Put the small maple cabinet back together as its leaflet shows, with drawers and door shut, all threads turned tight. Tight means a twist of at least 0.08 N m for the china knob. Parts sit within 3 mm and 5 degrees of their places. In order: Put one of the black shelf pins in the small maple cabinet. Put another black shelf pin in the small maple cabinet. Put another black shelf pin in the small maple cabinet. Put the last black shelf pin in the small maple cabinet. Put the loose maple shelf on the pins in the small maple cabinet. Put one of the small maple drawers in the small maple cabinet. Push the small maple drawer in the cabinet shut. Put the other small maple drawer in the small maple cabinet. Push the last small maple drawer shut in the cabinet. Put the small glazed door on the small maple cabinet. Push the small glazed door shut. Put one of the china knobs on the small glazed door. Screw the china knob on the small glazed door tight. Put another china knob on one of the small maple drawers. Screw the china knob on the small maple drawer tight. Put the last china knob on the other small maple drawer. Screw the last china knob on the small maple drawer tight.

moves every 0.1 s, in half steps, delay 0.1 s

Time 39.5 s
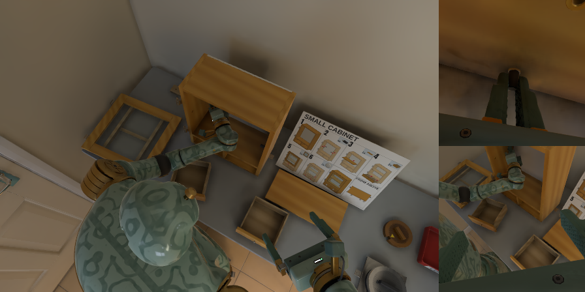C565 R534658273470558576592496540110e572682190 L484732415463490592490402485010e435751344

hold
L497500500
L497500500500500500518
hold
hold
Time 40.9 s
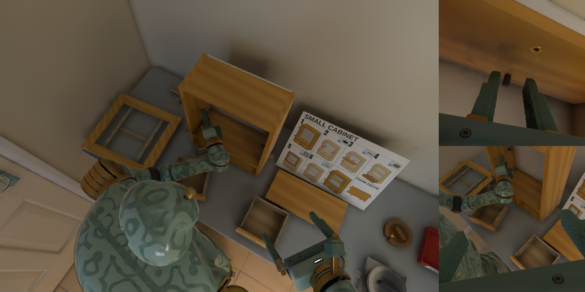C565 R534658273470558576592496540110e572682190 L477734394473494596482402488028e423759332

L408522443489522478500e367502459
L405526495483514475500e378488479
L408530553476506476500e402478500
L420530588473500478500e427474516
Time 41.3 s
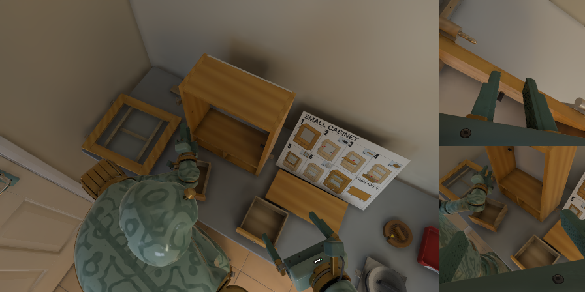C565 R534658273470558576592496540110e572682190 L458739383489505599465406501028e395760324

L429526599473496478500e447474525
L439530603470496478500e464476531
L451536606468498475500e478478535
L478548606462498469500e504486544
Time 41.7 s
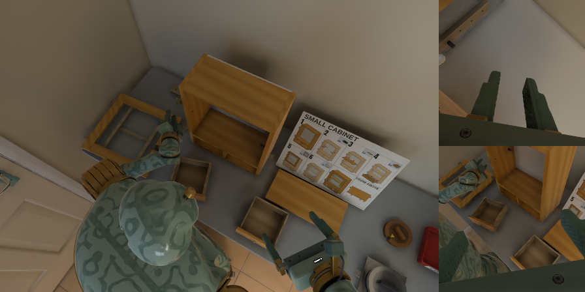C565 R534658273470558576592496540110e572682190 L442746404491527596450415519028e382754329

L510560603459500462500e530492553
L540570595455500457500e548496559
L561572585455502454500
L571570576458502455500
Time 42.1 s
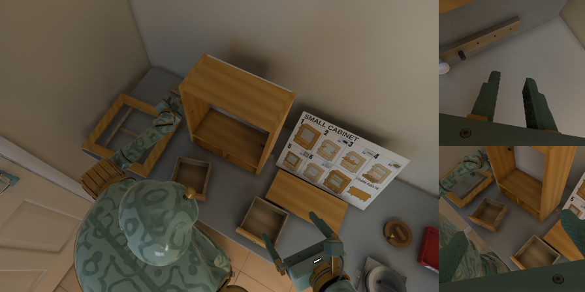C565 R534658273470558576592496540110e572682190 L443759426502555583431441541028e387752340

L574568570459502456500
L568560563463504461500
L557550554468504467500
L545538540475502474500
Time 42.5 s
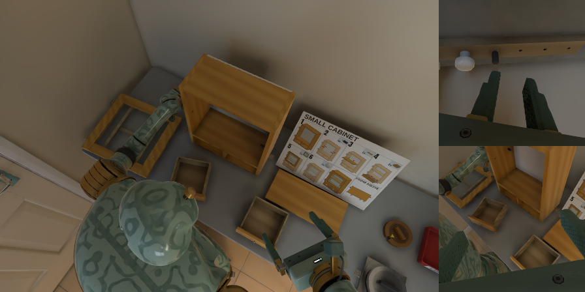C565 R534658273470558576592496540110e572682190 L459775442524574563419479555028e401748352

L535526531482502479500
L520514517490500488500
L508504506496500495500
hold
